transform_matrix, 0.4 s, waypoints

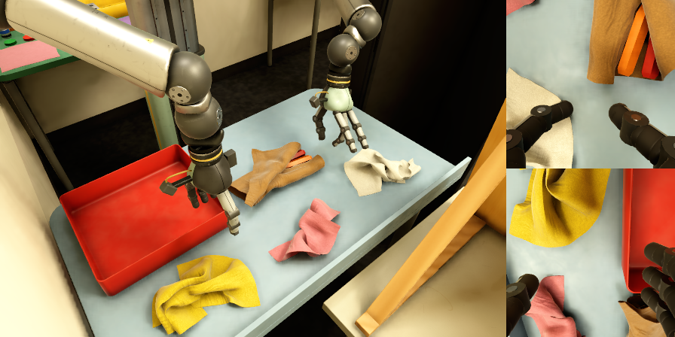R 563 -237 141, 9 0 -100, -100 -1 -9, 95, tips 0 -57 145, 23 55 147, 0 55 147, -23 55 147. L 497 165 90, 20 -23 -95, -98 0 -20, 32, tips 0 26 145, 23 -103 129, 0 -24 146, -23 -103 129. Base. Camera 974 -440 714, -58 41 -70, 60 80 -2
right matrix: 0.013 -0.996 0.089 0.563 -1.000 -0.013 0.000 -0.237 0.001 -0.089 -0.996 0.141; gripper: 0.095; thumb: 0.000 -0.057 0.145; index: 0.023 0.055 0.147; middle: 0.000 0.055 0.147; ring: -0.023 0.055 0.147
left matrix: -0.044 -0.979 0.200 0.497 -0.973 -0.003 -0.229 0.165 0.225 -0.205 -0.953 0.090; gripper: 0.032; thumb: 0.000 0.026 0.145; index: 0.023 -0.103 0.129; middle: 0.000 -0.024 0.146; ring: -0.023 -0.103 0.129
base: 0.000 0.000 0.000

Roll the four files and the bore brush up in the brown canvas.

right matrix: 0.013 -0.996 0.089 0.563 -1.000 -0.013 0.001 -0.237 0.000 -0.089 -0.996 0.142; gripper: 0.096
left matrix: -0.197 -0.906 0.375 0.495 -0.955 0.091 -0.281 0.168 0.220 -0.414 -0.883 0.070; gripper: 0.025; thumb: 0.000 0.025 0.146; index: 0.023 -0.102 0.129; middle: 0.000 -0.022 0.146; ring: -0.023 -0.102 0.129
